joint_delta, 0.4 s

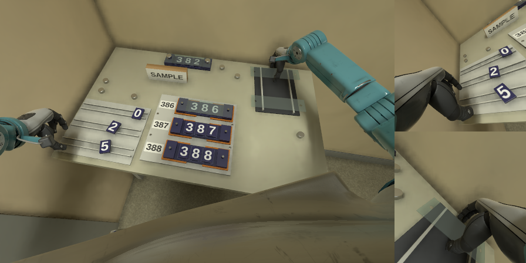R joints 43 45 -33 68 33 -54 33, 599 -464 21, 1 -1 -100, 93 -36 1, 61, tips 15 8 125, 21 84 125, 4 85 125. L joints 12 32 -5 126 24 -88 22, 454 293 97, 0 0 -100, -100 -1 0, 32, tips 15 -14 124, 15 -79 125, 7 -43 74. Torso joints 299. Base. Camera 134 -16 556, 46 -12 -88, -25 -97 0

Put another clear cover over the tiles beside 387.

R499499500499499502500483t500510500i500489500m500489500 L500500500500500500500501t500500500i500500500m500500500 B500500500
